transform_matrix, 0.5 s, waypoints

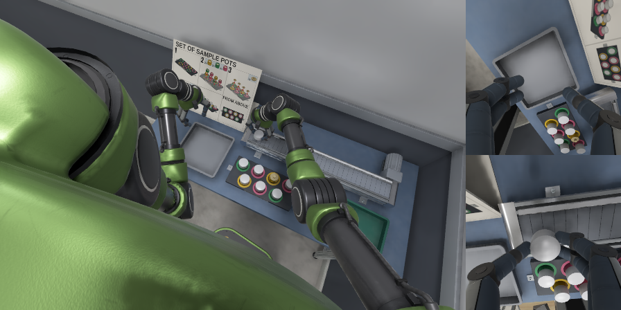R 555 209 105, 0 0 -100, 9 -100 0, 31, tips 0 -23 144, 12 24 146, -12 25 146. L 426 431 202, -1 0 -100, 91 -42 0, 53, tips 0 35 145, 12 -34 147, -12 -35 146. Base. Camera 85 36 928, 36 23 -91, 55 -84 0
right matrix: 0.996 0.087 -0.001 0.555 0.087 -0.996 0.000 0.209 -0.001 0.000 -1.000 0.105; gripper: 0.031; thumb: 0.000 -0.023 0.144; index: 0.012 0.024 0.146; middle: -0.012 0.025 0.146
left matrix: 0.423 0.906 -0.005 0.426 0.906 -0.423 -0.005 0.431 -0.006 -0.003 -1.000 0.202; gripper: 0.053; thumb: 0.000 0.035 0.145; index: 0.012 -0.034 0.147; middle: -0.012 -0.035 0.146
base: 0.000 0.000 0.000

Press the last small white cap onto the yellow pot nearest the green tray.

right matrix: 0.995 -0.097 -0.001 0.515 -0.097 -0.995 0.000 0.159 -0.001 0.000 -1.000 0.115; gripper: 0.016; thumb: 0.000 0.005 0.132; index: 0.012 0.000 0.137; middle: -0.012 0.000 0.138
left matrix: 0.428 0.904 -0.005 0.426 0.904 -0.428 -0.004 0.431 -0.006 -0.003 -1.000 0.202; thumb: 0.000 0.036 0.145; index: 0.012 -0.035 0.147; middle: -0.012 -0.036 0.146
